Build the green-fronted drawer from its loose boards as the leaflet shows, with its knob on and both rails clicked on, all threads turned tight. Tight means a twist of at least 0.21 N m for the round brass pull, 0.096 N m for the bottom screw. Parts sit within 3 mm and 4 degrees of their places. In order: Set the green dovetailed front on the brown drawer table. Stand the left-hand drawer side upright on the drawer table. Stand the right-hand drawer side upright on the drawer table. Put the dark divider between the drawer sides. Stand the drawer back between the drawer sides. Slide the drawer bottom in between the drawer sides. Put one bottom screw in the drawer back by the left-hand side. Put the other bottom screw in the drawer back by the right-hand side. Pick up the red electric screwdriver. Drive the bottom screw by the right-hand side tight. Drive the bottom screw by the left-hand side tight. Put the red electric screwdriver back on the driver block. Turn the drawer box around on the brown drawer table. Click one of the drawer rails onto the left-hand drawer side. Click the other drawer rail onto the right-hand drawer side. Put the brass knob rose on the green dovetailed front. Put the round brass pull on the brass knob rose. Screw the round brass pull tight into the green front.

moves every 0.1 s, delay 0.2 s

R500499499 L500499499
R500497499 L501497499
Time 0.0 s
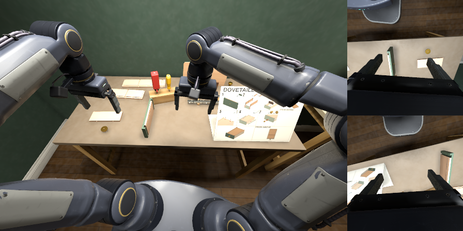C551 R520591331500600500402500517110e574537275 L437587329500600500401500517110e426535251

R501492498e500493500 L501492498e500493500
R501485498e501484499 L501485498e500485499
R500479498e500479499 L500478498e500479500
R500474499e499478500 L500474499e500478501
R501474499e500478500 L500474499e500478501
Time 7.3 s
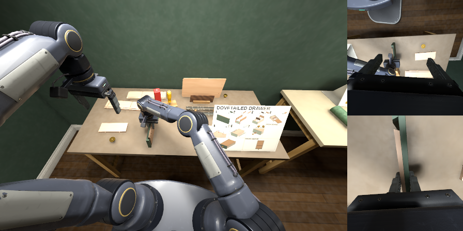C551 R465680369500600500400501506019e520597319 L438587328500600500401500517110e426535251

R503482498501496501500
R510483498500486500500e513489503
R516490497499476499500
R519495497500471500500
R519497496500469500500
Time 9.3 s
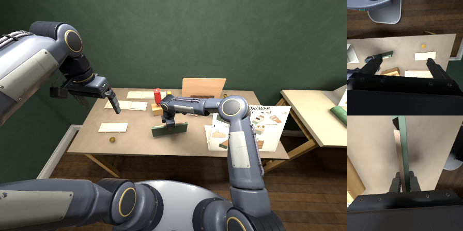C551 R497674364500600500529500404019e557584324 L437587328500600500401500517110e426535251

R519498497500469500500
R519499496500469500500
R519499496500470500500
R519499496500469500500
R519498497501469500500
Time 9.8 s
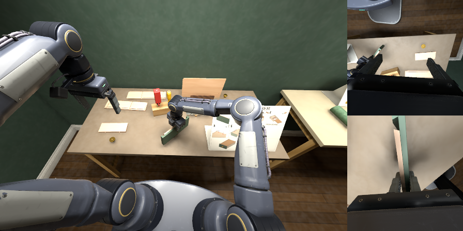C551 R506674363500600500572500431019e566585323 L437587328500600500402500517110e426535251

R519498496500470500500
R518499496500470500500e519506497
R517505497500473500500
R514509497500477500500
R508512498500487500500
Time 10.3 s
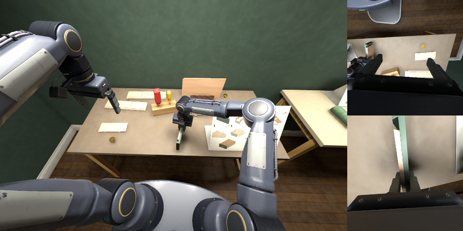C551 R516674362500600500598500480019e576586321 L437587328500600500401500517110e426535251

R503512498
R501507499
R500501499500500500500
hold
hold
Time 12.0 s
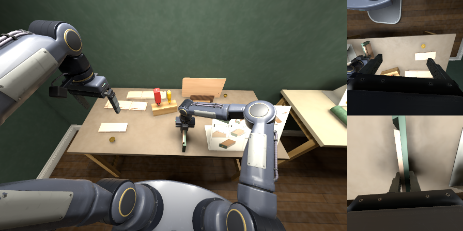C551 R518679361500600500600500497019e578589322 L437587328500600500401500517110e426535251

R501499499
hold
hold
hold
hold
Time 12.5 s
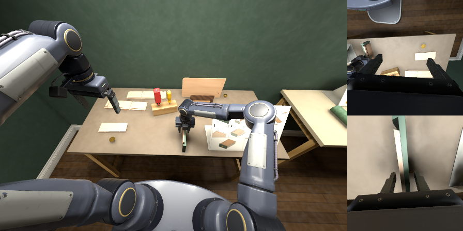C551 R518679361500600500600500497045e578589322 L437587328500600500401500517110e426535251

hold
R500491499
R500482499
R500473499
R501468499
R501462499
R500459499e503483492
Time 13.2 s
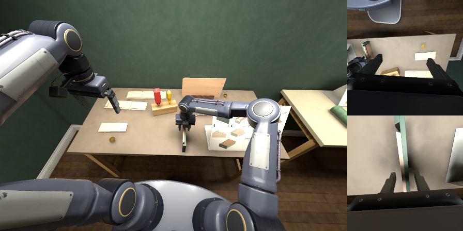C551 R518671361500600500600500497045e579586320 L437587328500600500401500517110e426535251

R500464499e503487493
R501471499
R501484499
hold
hold
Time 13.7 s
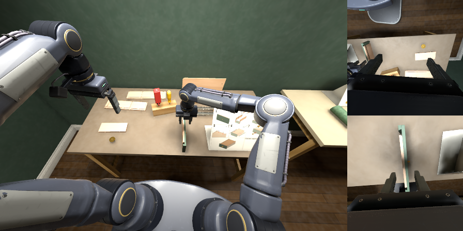C551 R518653361500600500600500497045e580577316 L437587328500600500401500517110e426535251

hold
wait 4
B501501503
B506505512
R500500499 B512512524
B518518537
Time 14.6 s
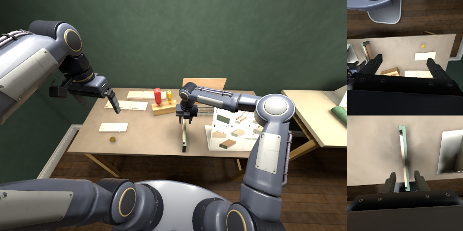C551 R518653362500600500600500497045e580577316 L437587328500600500402500517110e425535251

B523524549
B527528559
B531532566
B534536573
B535538576
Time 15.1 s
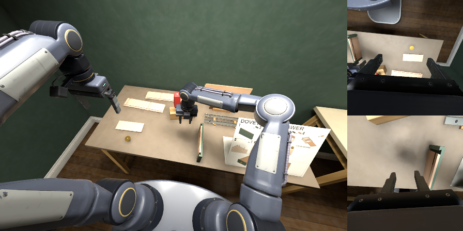C551 R518653362500600500600500497045e583577312 L437587329500600500401500517110e427535251

B536539579
B535537576
B533536573
B530533567
B528530561
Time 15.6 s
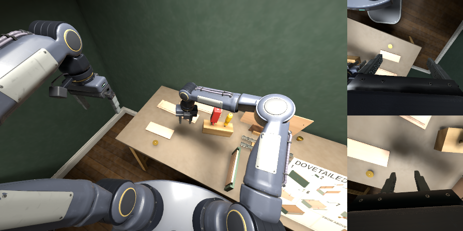C551 R518653361500600500600500497045e583577311 L437587328500600500401500517110e427535250

B523524550
B518518538
B512512526
B507506513
B507498503
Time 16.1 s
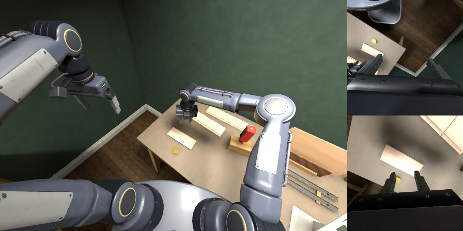C551 R519653361500600500600500497045e582576314 L438587328500600500402500517110e427535250

B515491500
B523486500
B523487499
B512493499
hold
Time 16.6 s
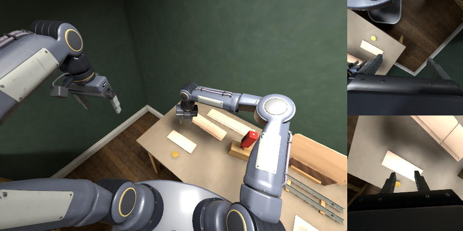C551 R519653362500600500600500497045e579577315 L438587328500600500402500517110e424535250

hold
hold
hold
hold
hold
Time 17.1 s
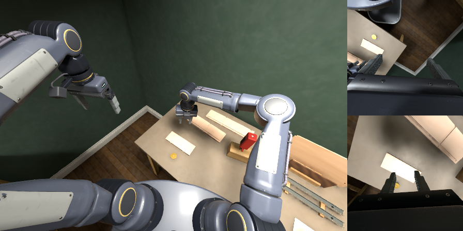C551 R519653361500600500600500497045e580576316 L437587328500600500402500517110e426535251

hold
hold
hold
R504500500500507500540
R509502502500516500540
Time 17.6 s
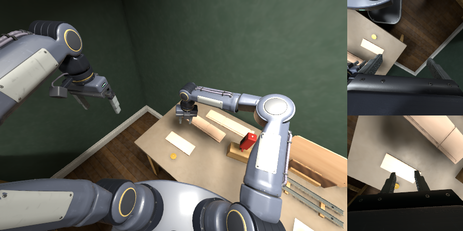C551 R518653361500600500600500497045e580577316 L437587328500600500401500517110e426535251

R513503503500523500540
R515503504500528500540
R516503504500530500540
R516503505501530500538
R516503505501530500500
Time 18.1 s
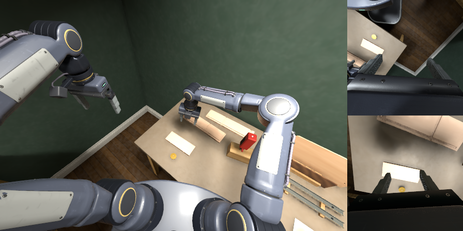C551 R524655363500600500592500462078e581575315 L437587328500600500401500517110e426535251

R516503504500529500500e506500498
R516503504500529500500
R516504504500530500500
R516504505500530500500
R516503505500529500500
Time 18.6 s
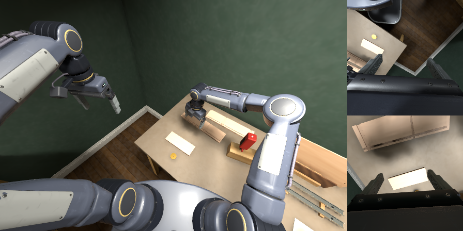C551 R532657366500600500558500419108e584574313 L437587328500600500402500517110e425535251

R516503504500529500500
R516504504500530500500
R516504504500530500500
R516503504501530500500
R516503504501529500500e504501498
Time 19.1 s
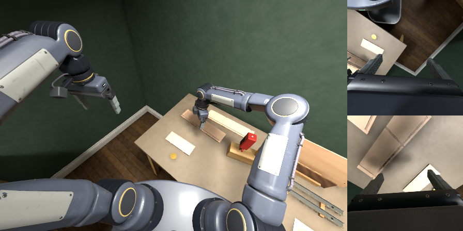C551 R541660369500600500506500400108e585572312 L437587328500600500401500517110e425535251

R516503504500529500500
R515504505500529500500
R515503505500529500500
R516503504500529500500
R517503504500530500500
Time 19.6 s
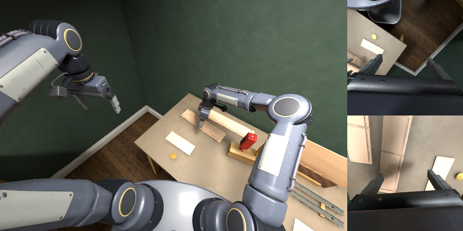C551 R549661372500600500454500411108e586571310 L437587328500600500402500517110e425535251

R515504504500530500500
R515504505500530500500
R516504504500530500500
R515503504500527500500
R509501502501517500500
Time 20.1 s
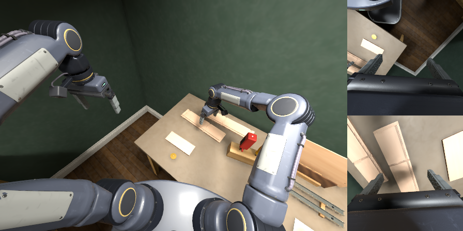C551 R557664375500600500414500450108e586571310 L437587328500600500402500517110e425535251

hold
hold
hold
hold
hold
R507501501500512500500e503504502
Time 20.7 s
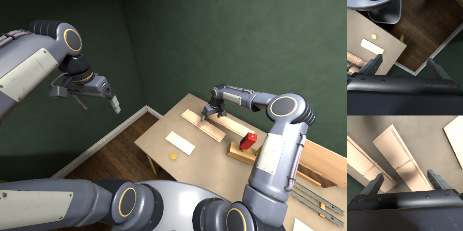C551 R560664376500600500405500469108e586570310 L437587328500600500401500517110e425535251

R513503504500525500500
R517504505500530500500
R516503505500530500500
R516503504500530500500
R515503504500529500500
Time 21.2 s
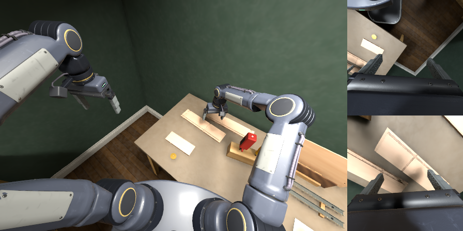C551 R566666378500600500400500502108e586572311 L437587328500600500401500517110e425535251

R516503504500529500500
R516503505500530500500
R516504504501530500500
R516504504501530500500
R516503504500529500500
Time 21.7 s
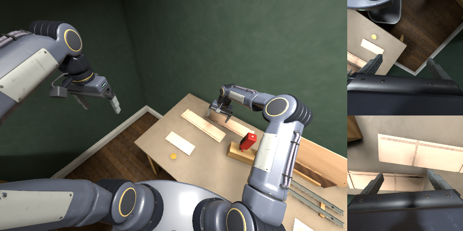C551 R574668380500600500416500555108e586573312 L437587328500600500401500517110e425535251

R516503505500530500500
R515503505500530500500e502508504
R515504504500530500500
R516504504500529500500
R516503505501530500500
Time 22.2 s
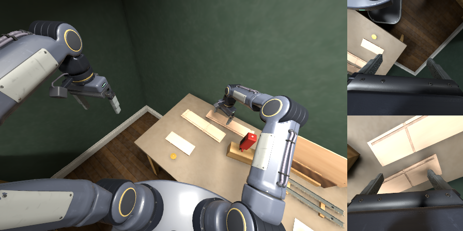C551 R582670383500600500457500590108e585576313 L437587328500600500402500517110e425535251

R515503505501529500500
R515504504500529500500
R516504504500530500500
R516503505500530500500
R516504504500529500500
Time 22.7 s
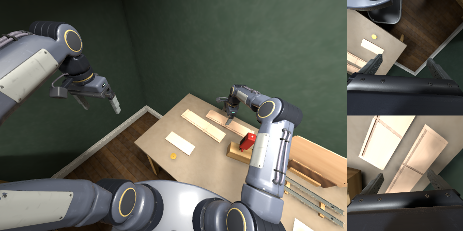C551 R591673386500600500511500599108e585580315 L437587328500600500401500517110e425535251

R515506504500528500500
R513515503500525499500
R510524502500519499500
R505525501500510500500
R502521500501504500500
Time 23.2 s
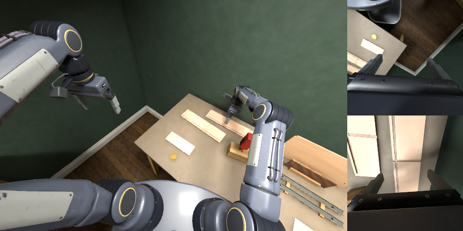C551 R598678389500600499558500582108e585586318 L437587328500600500401500517110e425535251

R500511500
hold
hold
R500499499
hold
hold
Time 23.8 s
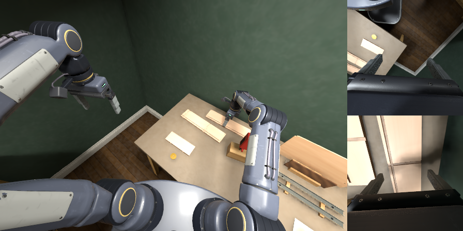C551 R599686389500600500563500578108e585592320 L437587328500600500401500517110e425535251

hold
hold
R499498499
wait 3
R500508499
R500516499500499500500
R501520499
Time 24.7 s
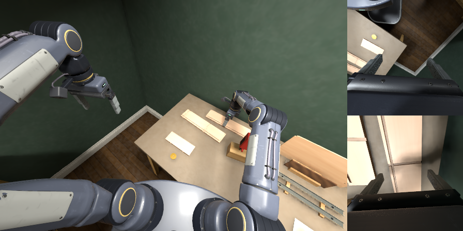C551 R599686389500600500563500578108e585592320 L437587328500600500401500517110e425535251

R501517500500499500460
R500510499500500500460
R499502499500500500460
hold
R500500499500500500460
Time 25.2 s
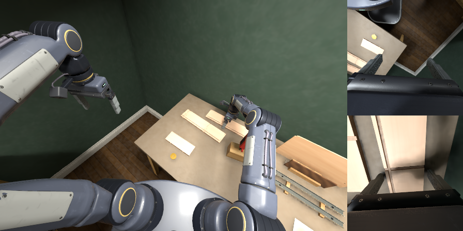C551 R599694389500600500562500578103e585598321 L437587328500600500402500517110e425535251

R500500499500500500490
R500500499500500500490
R500500499500500500490
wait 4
R500488499 L510508508501500497460
R499476499 L521517518503501494460
R492461499500503503500 L531525527505502492460
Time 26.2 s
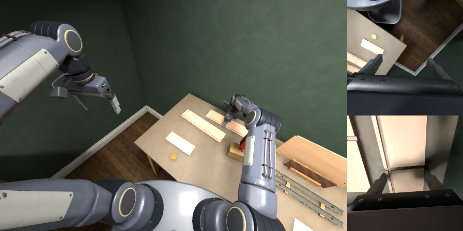C551 R599694389500600500562500579090e585598322 L437587328500600500401500517110e425535251

R482453497498506506500e502475492 L537529532506502490500
R470448496497509510500 L541532534506502488460
R461449495496512513500 L541532535506502488460
R453450495496514515500 L541532536506502488463
R448454494495516517500 L541532536507502488500
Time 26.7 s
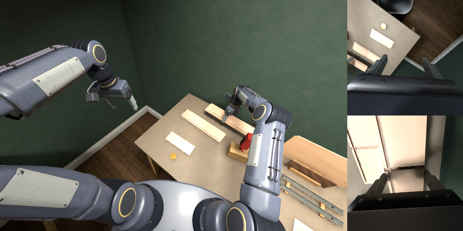C551 R590672388489599498569509572090e585583317 L456602345518598508404516521072e427534266

R443462494494517519500 L540531535507501488500
R439469494494519521500 L540531535506502489500
R435475494494520522500 L541532536506502488500
R435481494494520522500 L540531535507501488500
R434484495493520522500 L534526529506501490500
